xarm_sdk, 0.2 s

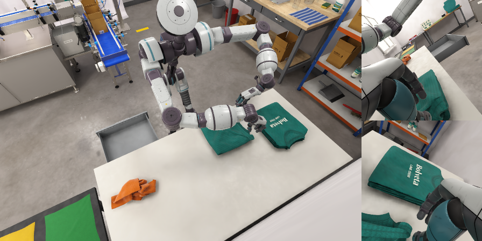R 714 243 955, -1 -9 -100, 24 97 -9, 26, tips 21 35 153, 30 81 154, 6 81 154. L 486 311 934, 1 -30 -95, -1 95 -30, 26, tips 21 -35 153, 30 -81 154, 6 -81 155. Base. Camera 1179 -477 2094, -54 23 -81, 44 89 -5
right.set_servo_cartesian([714.4, 242.9, 954.6, -174.9, 1.0, 166.0])
right.set_gripper_position(187)
right.move_thumb(21.4, 34.7, 153.4)
right.move_index(29.8, 81.3, 154.4)
right.move_middle(5.8, 81.4, 154.2)
left.set_servo_cartesian([485.7, 310.8, 934.0, -162.4, 0.2, -179.6])
left.set_gripper_position(187)
left.move_thumb(21.4, -34.6, 153.2)
left.move_index(29.6, -81.5, 154.2)
left.move_middle(6.1, -81.0, 154.9)
base.move(0.0, 0.0, 0.0)

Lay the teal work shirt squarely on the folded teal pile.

right.set_servo_cartesian([711.3, 208.4, 969.9, -177.9, 0.4, 162.1])
right.set_gripper_position(190)
right.move_thumb(21.3, 34.0, 153.6)
right.move_index(29.7, 81.6, 154.5)
right.move_middle(6.2, 82.0, 154.4)
left.set_servo_cartesian([490.6, 306.4, 951.6, -166.8, 0.1, -179.6])
left.move_thumb(21.6, -34.2, 153.4)
left.move_index(29.7, -81.9, 154.3)
base.move(0.0, -0.1, 0.0)
